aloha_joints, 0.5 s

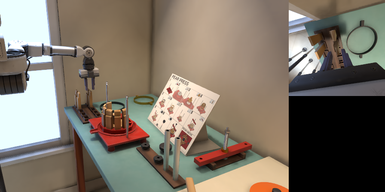R joints -86 102 95 94 80 84 -96, 663 344 907, 0 2 -100, 100 -2 0, 30. Torso joints 609. Base. Camera 228 -1065 1349, 48 82 -32, 87 -50 2
[-1.496, 1.775, 1.661, 1.637, 1.390, 1.468, -1.672, 0.27, 0.609, 0.000, 0.000, 0.000]

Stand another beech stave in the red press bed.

[-1.490, 1.732, 1.703, 1.639, 1.430, 1.422, -1.678, 0.27, 0.609, 0.000, 0.000, 0.000]
